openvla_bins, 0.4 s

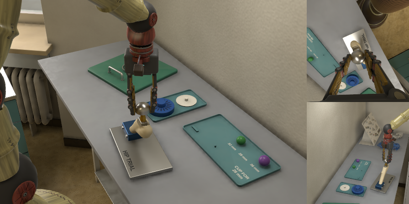R -31 11 1138, 0 83 56, -100 -1 2, 43. Base. Camera 1759, 0 -83 -56

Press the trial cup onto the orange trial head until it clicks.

128 127 126 128 128 128 113 128 128 128
